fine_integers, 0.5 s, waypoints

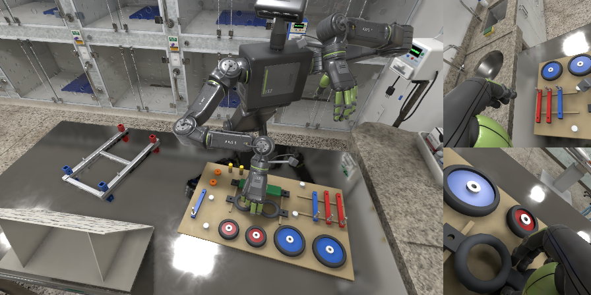R 527 -257 26, 0 0 -100, 85 -52 0, 26, tips 15 26 124, 23 67 125, 6 67 125, -10 40 66, -21 39 60. L 427 -19 336, 0 0 -100, -100 0 0, 96, tips 15 12 123, 21 -106 124, 4 -106 125, -13 -107 122, -28 -104 102. Base. Camera 912 -500 725, -70 20 -69, 27 96 1
52680,-25655,2570,27375,15407,-73,2635,1531,2568,12401,2335,6680,12534,637,6726,12514,-988,4022,6592,-2081,3919,5966,42665,-1854,33615,22218,-22196,-35,9600,1509,1198,12309,2109,-10566,12424,399,-10620,12530,-1253,-10688,12155,-2813,-10439,10221,0,0,0

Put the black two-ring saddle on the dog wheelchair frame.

52669,-25672,2830,27374,15414,-57,656,1621,4102,12045,2245,5871,12367,548,5943,12258,-988,4022,6292,-2081,3919,5666,42662,-1863,33619,22219,-22196,-10,9600,1510,1198,12309,2109,-10566,12423,399,-10620,12530,-1253,-10688,12155,-2813,-10439,10221,0,0,0
